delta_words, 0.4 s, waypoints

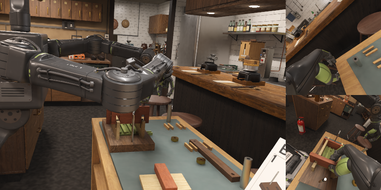R -18 264 914, -27 96 -7, -21 1 98, 7, tips 15 34 124, 25 56 126, 7 57 125, -10 43 56, -22 42 51. L 135 277 1281, 0 100 0, -96 0 -29, 36, tips 15 -21 125, 24 -72 125, 6 -73 125, -10 -40 66, -21 -39 59. Base. Camera 422, 2 22 98, 100 -7 0

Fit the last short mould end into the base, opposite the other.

R down 20 close 7t503520493i497489496m499491495r501499500l501500501 L right 0 tipaway 0 open 1t500500500i500499500r500500500l500500500 B500500500
